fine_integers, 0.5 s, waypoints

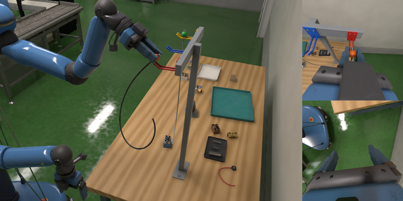R 585 41 136, 2 3 -100, 97 23 3, 94. L 773 336 685, 84 9 -54, 10 -100 -1, 23. Base. Camera 1196 -358 1087, -43 69 -59, 84 54 2
58477,4078,13551,-19442,-24608,-566,9400,77271,33616,68472,-27083,-1280,-14816,2330,0,0,0

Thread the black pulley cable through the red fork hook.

58468,4079,13691,-19442,-24609,-572,9400,80105,34025,67672,-27954,-1242,-13434,0,-21,9,1
